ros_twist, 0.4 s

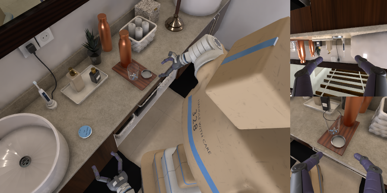R 83 -545 105, 64 -23 -73, -34 -94 0, 83, tips 0 -50 146, 0 50 147. L 446 -60 80, 51 -85 -14, 86 51 0, 86, tips 0 52 146, 0 -51 147. Camera 321 176 1045, -10 -50 -86, -99 14 3

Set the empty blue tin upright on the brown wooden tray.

finished: true
